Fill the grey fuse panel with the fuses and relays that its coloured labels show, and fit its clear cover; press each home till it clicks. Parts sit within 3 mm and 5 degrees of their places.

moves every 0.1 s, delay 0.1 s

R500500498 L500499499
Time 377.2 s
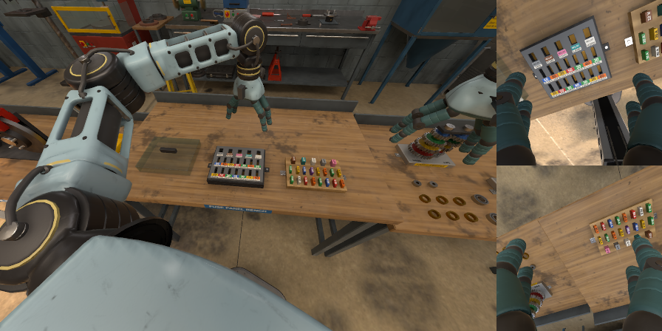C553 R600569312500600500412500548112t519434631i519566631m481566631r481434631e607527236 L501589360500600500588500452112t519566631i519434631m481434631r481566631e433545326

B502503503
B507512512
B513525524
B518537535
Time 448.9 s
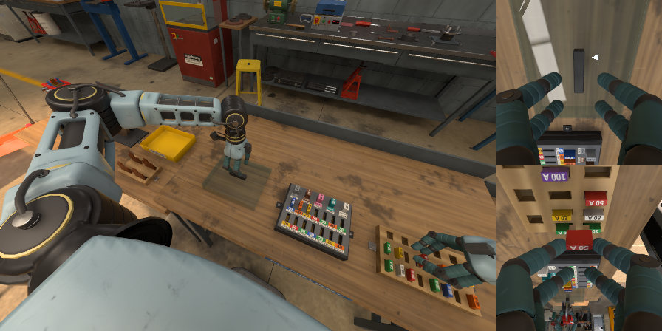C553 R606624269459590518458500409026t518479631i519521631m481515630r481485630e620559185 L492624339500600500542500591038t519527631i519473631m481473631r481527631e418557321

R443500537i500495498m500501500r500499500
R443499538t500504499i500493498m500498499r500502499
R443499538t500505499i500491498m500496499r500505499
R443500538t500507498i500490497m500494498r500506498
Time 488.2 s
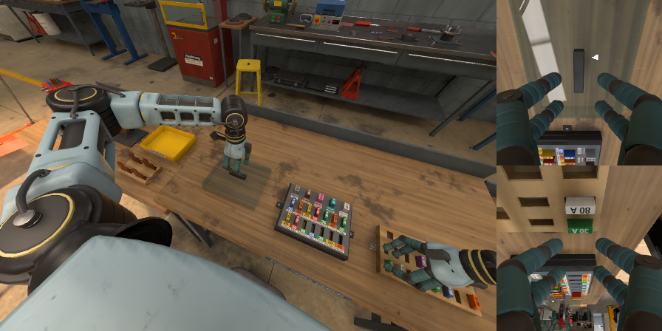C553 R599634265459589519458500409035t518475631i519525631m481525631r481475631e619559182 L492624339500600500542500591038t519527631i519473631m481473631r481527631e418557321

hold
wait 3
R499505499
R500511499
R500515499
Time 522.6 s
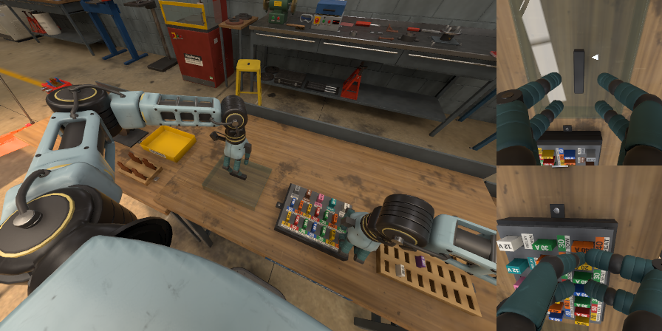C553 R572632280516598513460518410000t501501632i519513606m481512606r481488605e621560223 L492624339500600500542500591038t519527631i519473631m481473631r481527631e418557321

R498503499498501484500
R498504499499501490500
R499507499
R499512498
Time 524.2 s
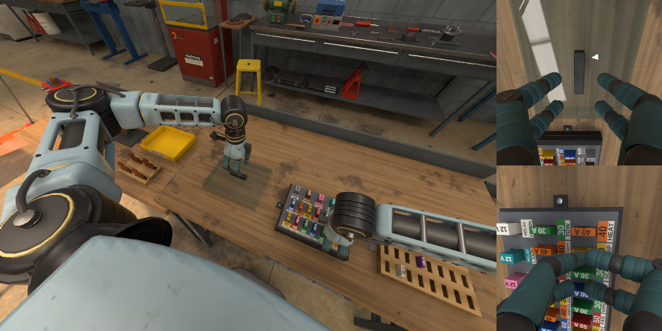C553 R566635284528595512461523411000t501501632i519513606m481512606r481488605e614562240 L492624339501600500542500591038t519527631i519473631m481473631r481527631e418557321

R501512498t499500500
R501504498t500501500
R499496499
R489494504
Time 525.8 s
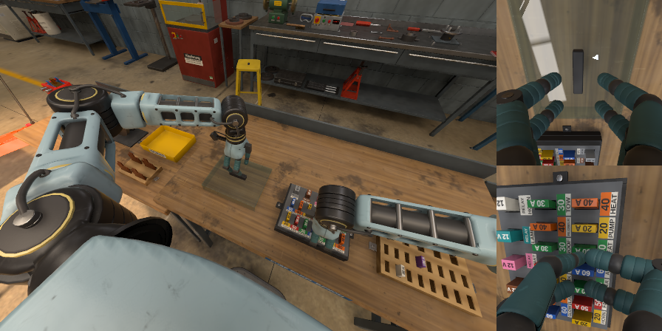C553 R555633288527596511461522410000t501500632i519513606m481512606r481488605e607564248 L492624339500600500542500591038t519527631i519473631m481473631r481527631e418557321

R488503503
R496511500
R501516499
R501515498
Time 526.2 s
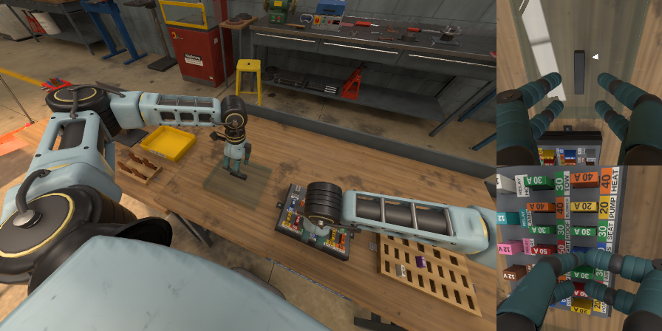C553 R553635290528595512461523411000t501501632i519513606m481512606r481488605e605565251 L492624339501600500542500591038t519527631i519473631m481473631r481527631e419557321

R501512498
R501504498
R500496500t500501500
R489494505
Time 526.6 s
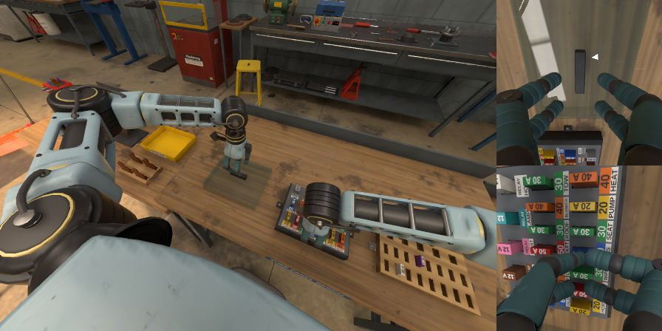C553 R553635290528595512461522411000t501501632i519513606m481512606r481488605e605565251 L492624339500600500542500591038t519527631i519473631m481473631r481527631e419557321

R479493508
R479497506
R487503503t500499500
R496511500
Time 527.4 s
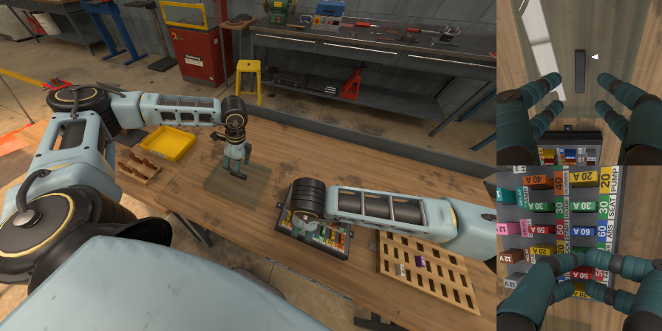C552 R546635293528595513461523411000t502500632i519513606m481512606r481488605e600566257 L492624339501600500542499591038t519527631i519473631m481473631r481527631e419557322

R500496500
R490494505
R479493509
R479497506t500499501
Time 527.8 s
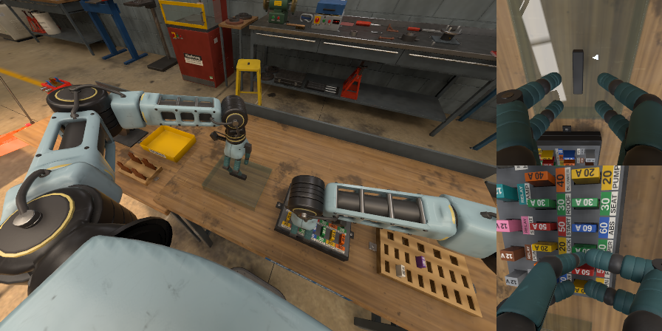C553 R543633294527596511461522410000t501502632i519513606m481512606r481488605e596566258 L492624339500600500542500591038t519527631i519473631m481473631r481527631e418557321

R488503503
R497511500
R501516499
R501515498500500500500
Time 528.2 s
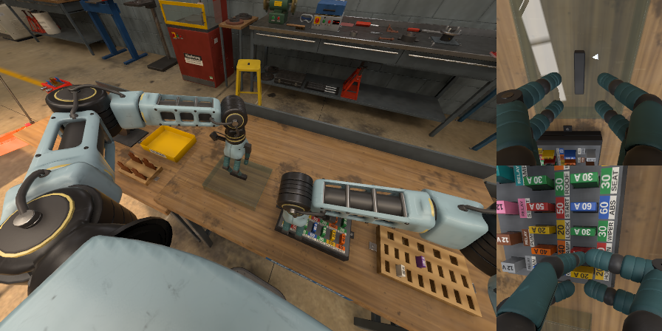C553 R540635295528595512461523411000t501501632i519513606m481512606r481488605e594567260 L492624339501600500542500591038t519527631i519473631m481473631r481527631e419557321

R501513498t500499500
R501505499
R500497500
R490494505e491494507
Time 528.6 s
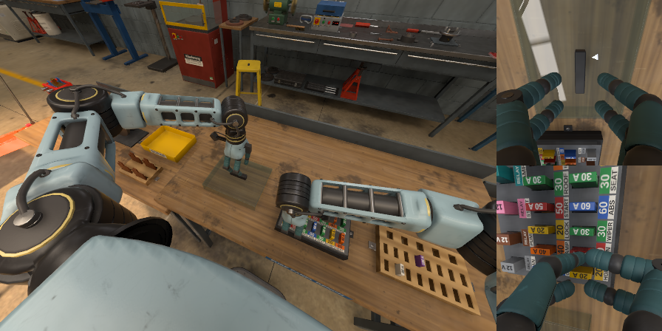C553 R540634295528595512461522411000t501501632i519513606m481512606r481488605e594567260 L492624339500600500542500591038t519527631i519473631m481473631r481527631e419557321

R479493508e482496512
R479497506
R488503502
R497511500
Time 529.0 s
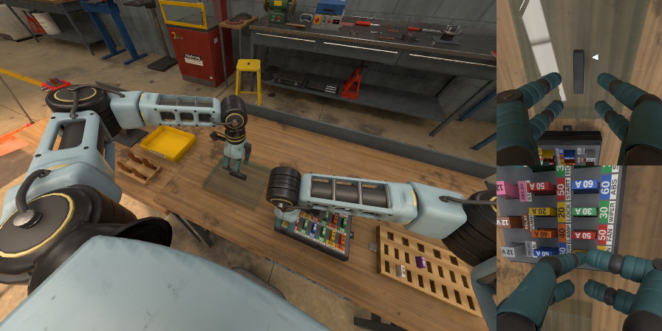C553 R534634297528595511461522411000t501501632i519513606m481512606r481488605e589566263 L492624339501600500542500591038t519527631i519473631m481473631r481527631e419557321

R501516499
R501514499
R501512498
R502504499
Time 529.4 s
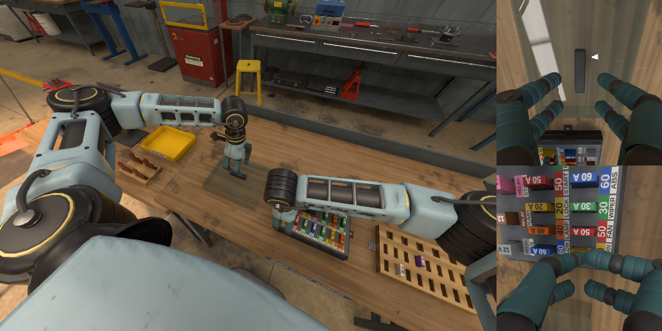C552 R534635299528595512461523411000t501501632i519513606m481512606r481488605e588567265 L492624339500600500542499591038t519527631i519473631m481473631r481527631e419557322

R502497499
R502495499
hold
hold
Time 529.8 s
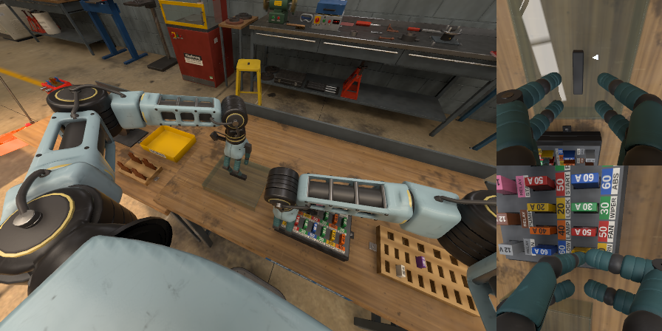C553 R534634297528595511461522411000t501500632i519513606m481512606r481488605e588566263 L492624339500600500542500591038t519527631i519473631m481473631r481527631e418557320

hold
hold
hold
hold
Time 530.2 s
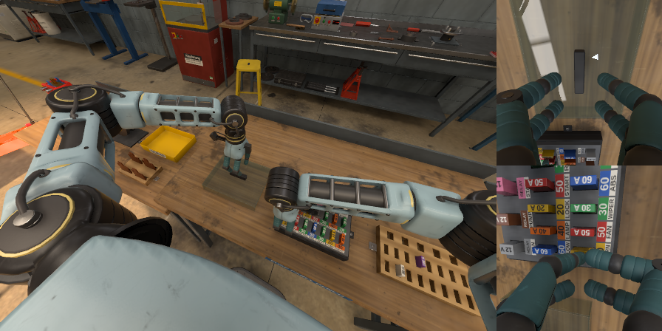C553 R534634298528595511461522411000t501500632i519513606m481512606r481488605e588566263 L492624339500600500542500591038t519527631i519473631m481473631r481527631e418557321

R501500499
hold
hold
R507499511
R512498523
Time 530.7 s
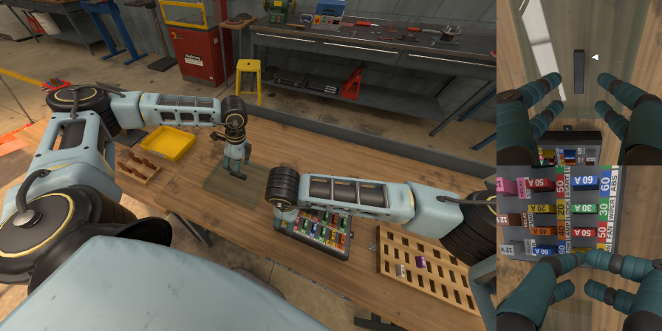C553 R534634299528595511461522411000t501500632i519513606m481512606r481488605e588566263 L492624339500600500542500591038t519527631i519473631m481473631r481527631e418557321

R517497532
R516498532
R512501522
R506505511
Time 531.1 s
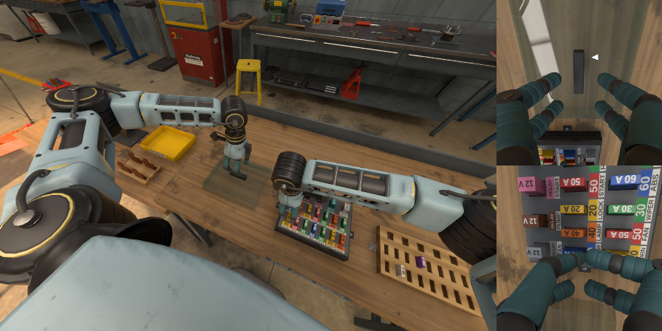C553 R539633309527596511461521410000t501500632i519513606m481512606r481488605e588565263 L492624339500600500542500591038t519527631i519473631m481473631r481527631e418557321

R502512502
R500516499
R500515498
R500513498
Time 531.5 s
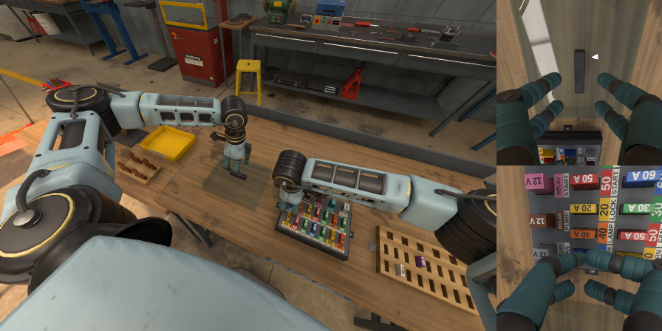C552 R540635311528595512461523411000t501500632i519513606m481512606r481488605e588567265 L492624339501600500542499591038t519527631i519473631m481473631r481527631e419557322

R501505499
R503497498
R514494493
R523493488
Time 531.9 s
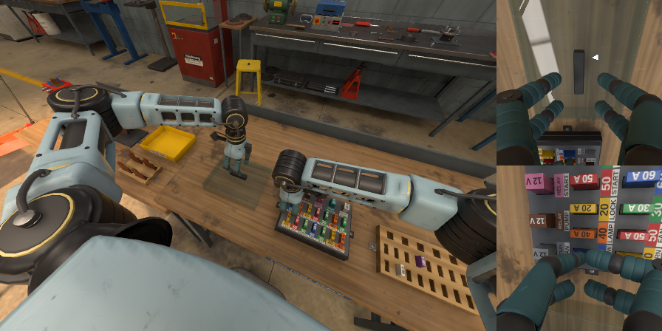C553 R541634310528595511461522411000t501501632i519513606m481512606r481488605e589566263 L492625339500600500542500591038t519527631i519473631m481473631r481527631e419557321

R520497487
R511503491
R504511496
R501516500
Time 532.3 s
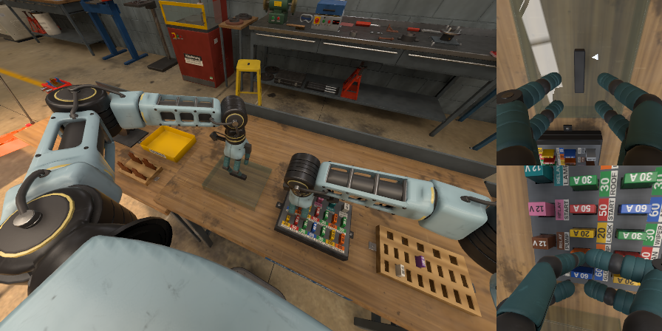C553 R546634308528595512461522411000t501501632i519513606m481512606r481488605e593565261 L492624339500600500542499591038t519527631i519473631m481473631r481527631e418557321

R500515500
R500513499
R500505499t499499500
R502497498
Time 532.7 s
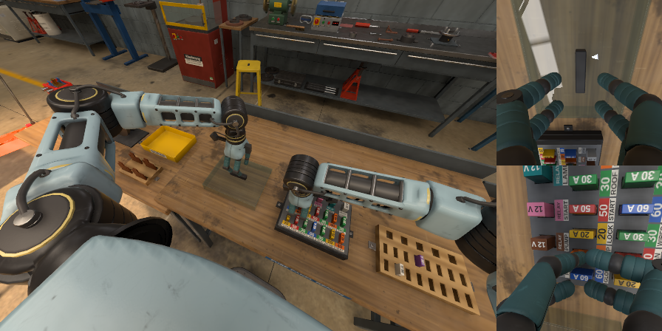C552 R546635308528595512461523411000t502501632i519513606m481512606r481488605e594566261 L492624340500600500542500591038t519527631i519473631m481473631r481527631e419557322

R513494494
R522493489t499500500
R520496488t500500501
R512503491
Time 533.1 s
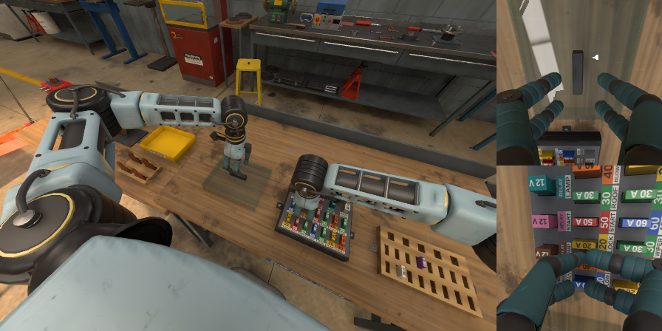C553 R552633304527595512461522411000t501501632i519513606m481512606r481488605e599564257 L492624339500600500542500591038t519527631i519473631m481473631r481527631e418557321

R504511496
R500516500
R499515500t500499500
R500513499
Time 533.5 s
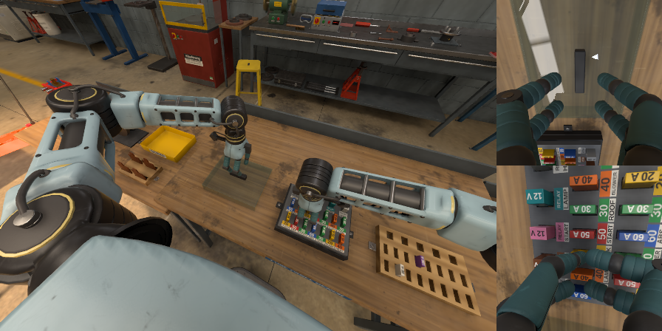C552 R553635305528595512461523411000t502501632i519513606m481512606r481488605e599565257 L492624339501600500542499591038t519527631i519473631m481473631r481527631e419557322

R501505499t499498500
R503497498
R513494494
R522493489t499498500
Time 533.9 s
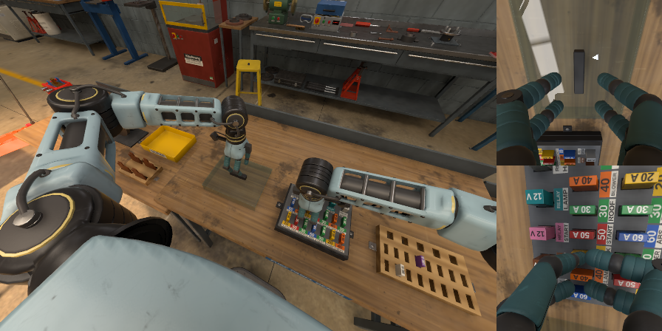C553 R555634303528595511461522410000t501500632i519513606m481512606r481488605e600564255 L492624339500600500542500591038t519527631i519473631m481473631r481527631e418557320

R520497488t499500500
R511503492t500501500
R504511497t500501500
R501516500
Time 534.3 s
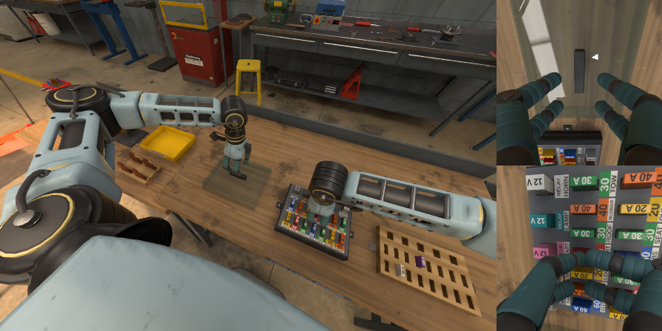C553 R559635302528595512461523411000t501501632i519513606m481512606r481488605e604564252 L492624339500600500542499591038t519527631i519473631m481473631r481527631e418557321

R500515499
R499513498
R500505498
R503497498t499499500
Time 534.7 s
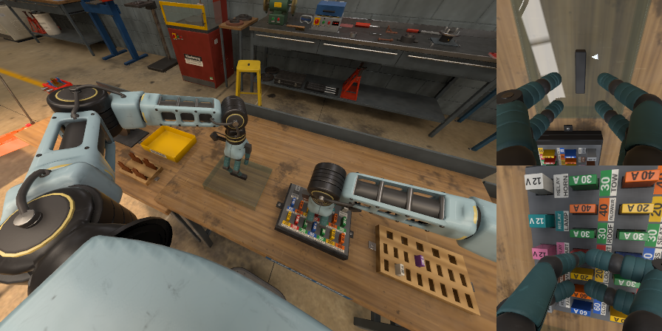C552 R559635302529595512461523411000t502500632i519513606m481512606r481488605e604565253 L492624340501600500542499591038t519527631i519473631m481473631r481527631e419557322

R513494494
R523493489e517492482
R520497488e515492484
R511503491
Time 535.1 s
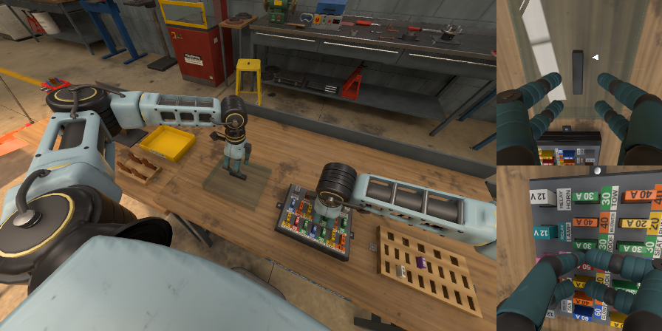C553 R565633299527595512461522411000t501500632i519513606m481512606r481488605e608562247 L492624339500600500542500591038t519527631i519473631m481473631r481527631e418557321

R503511497
R501516500
R500515500
R500513498
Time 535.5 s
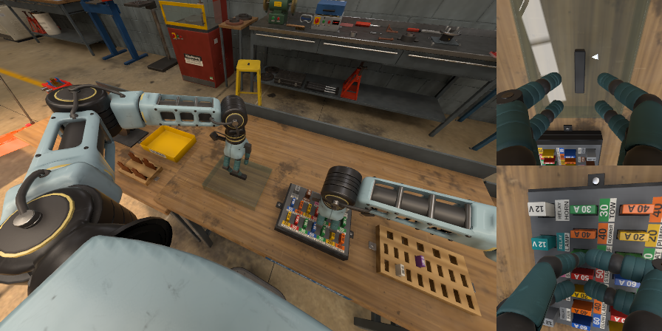C553 R566635299528595512461523411000t501502632i519513606m481512606r481488605e609563248 L492624339501600500542499591038t519527631i519473631m481473631r481527631e419557322

R500505499t500499501
R502497498
R513494494
R522493489
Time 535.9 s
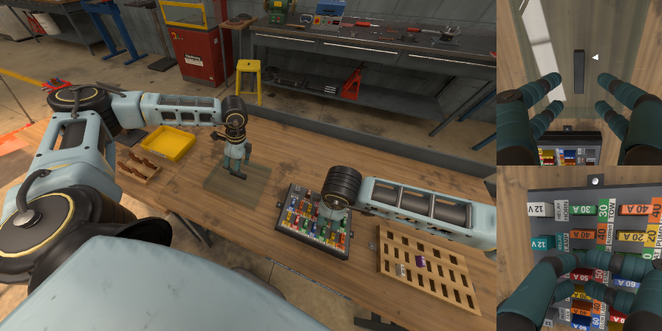C553 R566634298528595511461522410000t501501632i519513606m481512606r481488605e609562245 L492624339500600500542500591038t519527631i519473631m481473631r481527631e418557321

R520497488
R511503491
R504511497
R501516500
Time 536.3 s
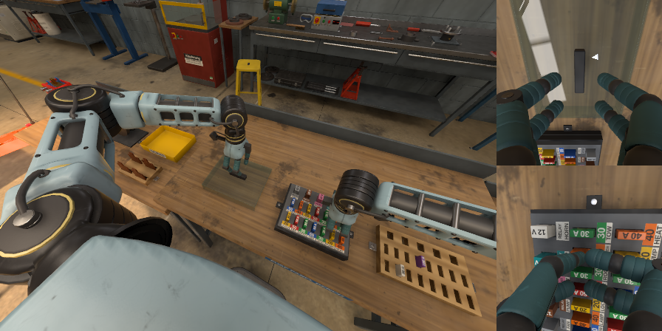C553 R572634296528595512461522411000t501500633i519513606m481512606r481488605e612562241 L492624339500600500542499591038t519527631i519473631m481473631r481527631e418557321

R499515500
R499513498
R500505498
R503497498t499499500
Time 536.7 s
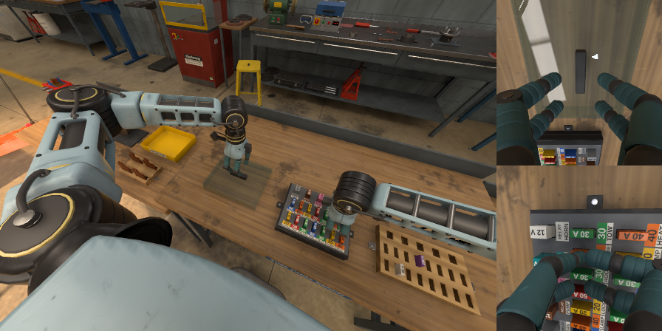C552 R572635297529595512461523411000t502500633i519513606m481512606r481488605e613563242 L492624340501600500542499591038t519527631i519473631m481473631r481527631e419557322

R513494494
R523493489t499499500
R520497488
R511503492
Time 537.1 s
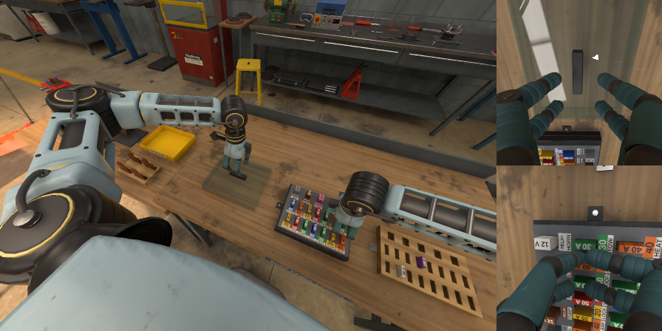C553 R577633293527595512461522411000t501500633i519513606m481512606r481488605e616561235 L492624339500600500542500591038t519527631i519473631m481473631r481527631e418557321

R503511497
R500516500t500501500
R499515500
R499513499t500499500
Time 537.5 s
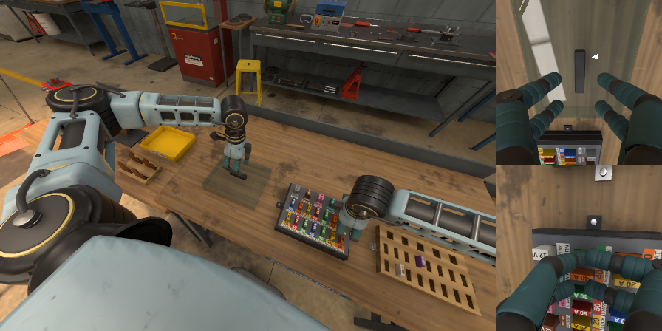C552 R578635294528595513461523411000t502502632i519513606m481512606r481488605e616562236 L492624339501600500542499591038t519527631i519473631m481473631r481527631e419557322

R500505499
R500497499
R500495499t499499500e501495499
Re501495499
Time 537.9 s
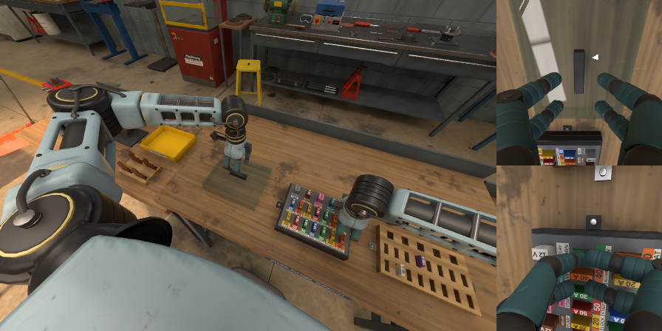C553 R578634293528595511461522411000t501500632i519513606m481512606r481488605e616562235 L492624339500600500542500591038t519527631i519473631m481473631r481527631e418557321

hold
hold
hold
R506498512
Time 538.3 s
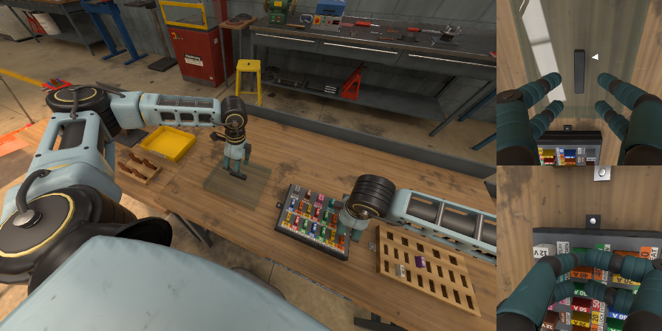C553 R578634293528595512461522411000t501500632i519513606m481512606r481488605e616561235 L492624339500600500542500591038t519527631i519473631m481473631r481527631e418557321

R512496524
R515494532
R514495531
R510499521t500501500
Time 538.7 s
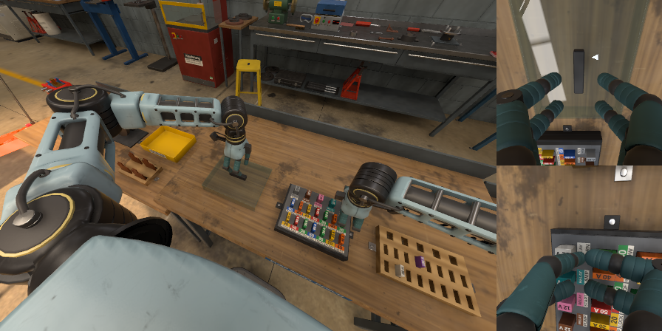C553 R582632302527596511461521410000t501500632i519513606m481512606r481488605e614561238 L492625339500600500542500591038t519527631i519473631m481473631r481527631e418557321

R505505510
R502512502
R500517499
R499516498
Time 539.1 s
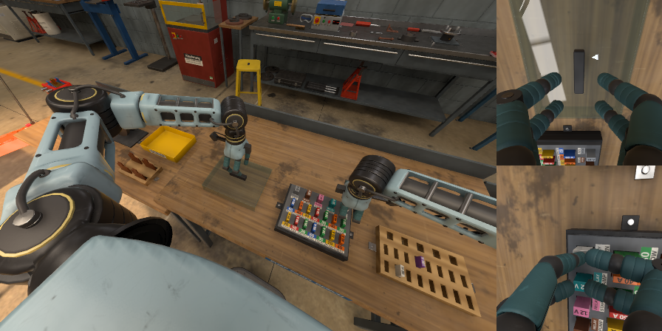C553 R584634306528595512461523411000t501501632i519513606m481512606r481488605e614562241 L492625339501600500542499591038t519527631i519473631m481473631r481527631e418557322

Rt500499500
hold
R501513498
R501505498t499500500
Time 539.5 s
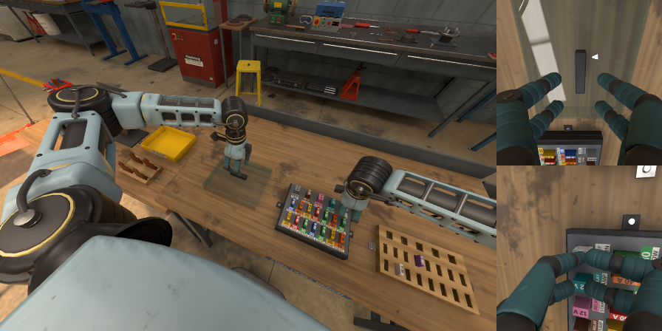C552 R584634306529595513461524411000t502501632i519513606m481512606r481488605e614562241 L492625340501600500542499591038t519527631i519473631m481473631r481527631e419558322

R498497499t499501500
R482494506t499501500
R467493513t499499500e483496525
R468497511e482498525
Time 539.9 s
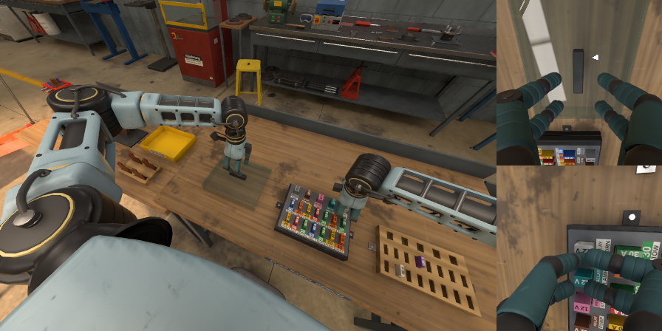C553 R576632308528595511461522411000t501501632i519513606m481512606r481488605e610561244 L492624339500600500542500591038t519527631i519473631m481473631r481527631e418557321

R481503506
R494511501
R500517499
R501516498
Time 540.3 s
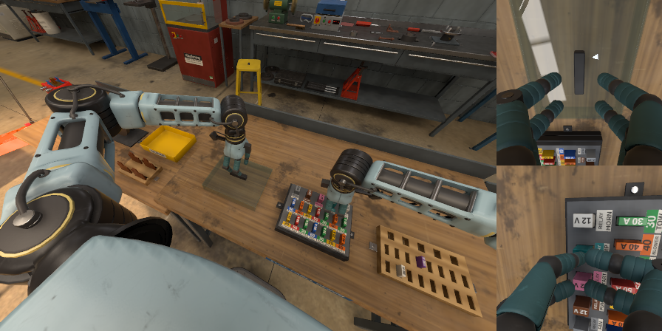C553 R574634310528595512461523411000t501501632i519513606m481512606r481488605e608562248 L492624339501600500542499591038t519527631i519473631m481473631r481527631e419557321

Rt500500501
Rt500501500
R502513498
R502505498t499499501
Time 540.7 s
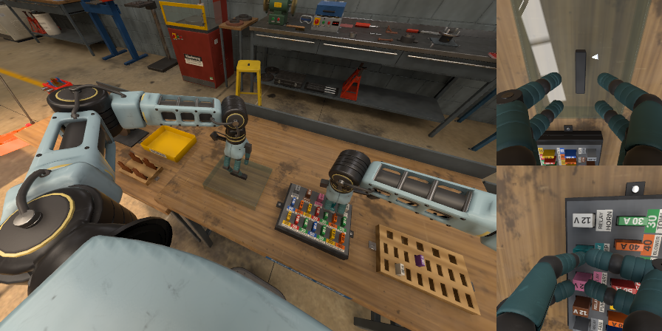C552 R574634311529595513461524411000t502502632i519513606m481512606r481488605e608562249 L492624340501600500542499591038t519527631i519473631m481473631r481527631e419557322

R499497499t499499501
R483494506
R467493513t500498501
R468497512t500499500
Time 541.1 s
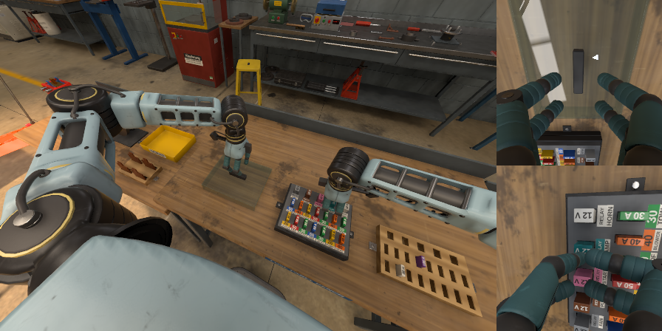C553 R569632312528595511461522411000t501500633i519513606m481512606r481488605e604561251 L492624339500600500542500591038t519527631i519473631m481473631r481527631e418557321

R481503506
R495512501
R501517498
R502516497
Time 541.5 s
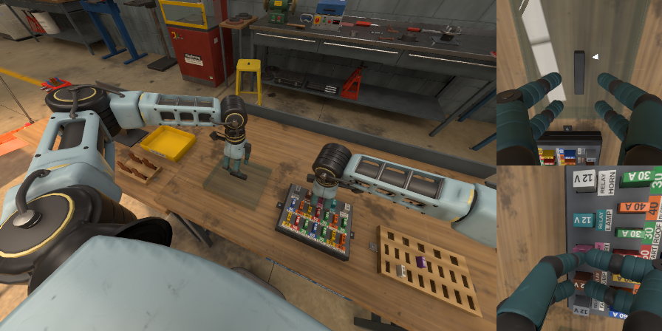C553 R565634315528595512461523411000t501500632i519513606m481512606r481488605e602563255 L492624339501600500542499591038t519527631i519473631m481473631r481527631e419557322

R501516498
Rt500501500
R502514499
R502505498
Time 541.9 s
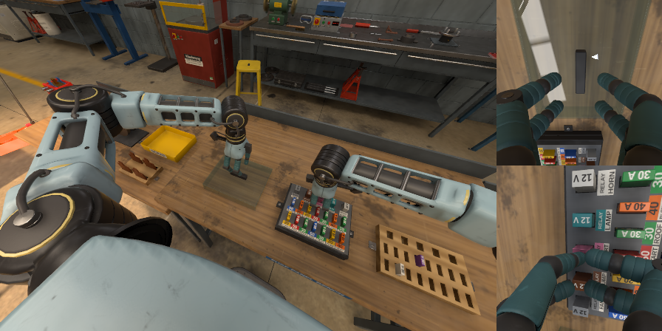C552 R565634315529595513461524411000t501500632i519513606m481512606r481488605e602563256 L492624340501600500542499591038t519527631i519473631m481473631r481527631e419557322

R499497499
R484494507
R468494514
R469497511
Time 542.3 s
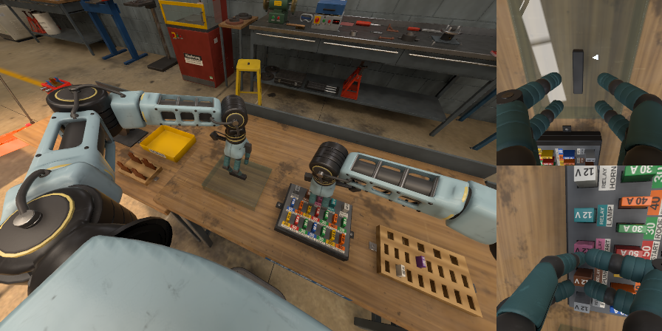C553 R557632317528595511461522410000t501501632i519513606m481512606r481488605e597563257 L492624339500600500542500591038t519527631i519473631m481473631r481527631e418557321

R481503505
R494511500
R501517499
R502516498
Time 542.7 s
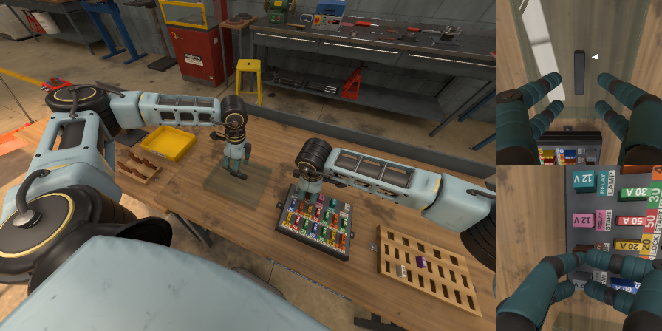C553 R555634319528595512461523411000t501501632i519513606m481512606r481488605e594564261 L492624339500600500542499591038t519527631i519473631m481473631r481527631e419557322

R501516498
Rt500499500
R502514499
R502506499
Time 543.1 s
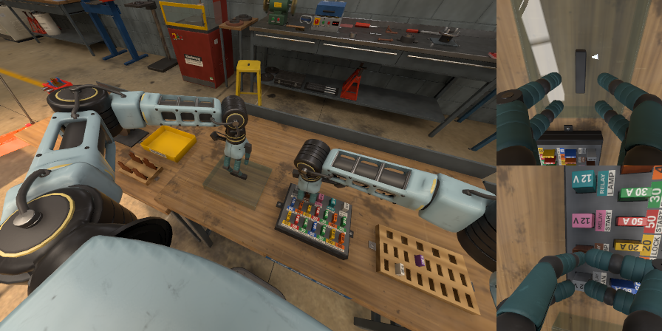C552 R555634319529595513461524411000t501501632i519513606m481512606r481488605e594564262 L492624340500600500542499591038t519527631i519473631m481473631r481527631e419557322

R499497500
R483494507
R468493514
R469497511
